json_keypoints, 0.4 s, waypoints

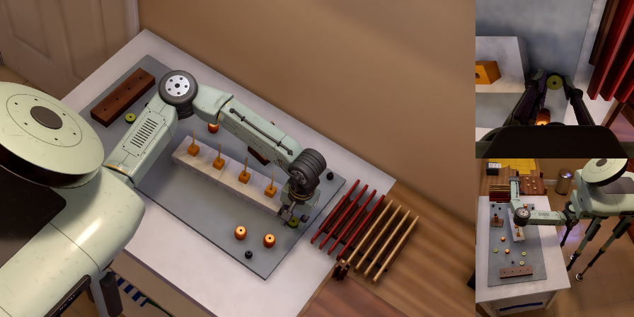R 603 -316 32, 0 0 -100, 11 -99 0, 29. Base. Camera -278 -679 1649, 48 30 -82, 60 -80 6
{"arm": {"points": [602.4, -316.3, 151.6, 600.1, -291.3, 31.7, 605.4, -340.3, 31.5]}, "base": [0.0, 0.0, 0.000]}

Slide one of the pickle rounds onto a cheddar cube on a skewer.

{"arm": {"points": [619.5, -261.0, 295.7, 617.4, -237.1, 175.8, 622.5, -284.0, 175.6]}, "base": [-0.2, 0.1, 0.000]}
